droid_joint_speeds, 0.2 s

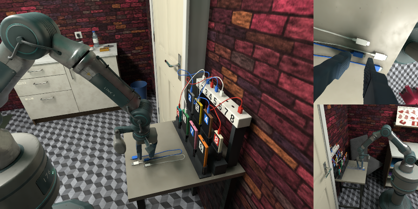R joints 9 45 98 12 44 -107, 578 -47 772, -8 16 -98, -100 1 9, 32. Torso joints 104. Base. Camera 559 -602 1360, 15 84 -52, 97 -22 -6

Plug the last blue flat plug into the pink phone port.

[-0.01, 0.10, -0.05, 0.01, -0.04, -0.04, 0.64, 0.000, 0.000, 0.000, 0.00]
